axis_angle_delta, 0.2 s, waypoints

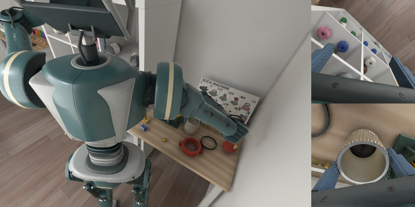R 344 -429 81, 0 0 -100, 1 100 0, 87. L 510 204 456, 0 0 -100, 0 100 0, 110. Base. Camera -343 -182 801, 76 0 -65, 6 -100 6

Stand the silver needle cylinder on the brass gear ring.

right position: 0.0 0.0 6.0; rotation: -0.94 0.20 -0.27 0.1; gripper: 7.7
left position: 0.0 0.0 0.0
base: 0.0 0.0 0.0
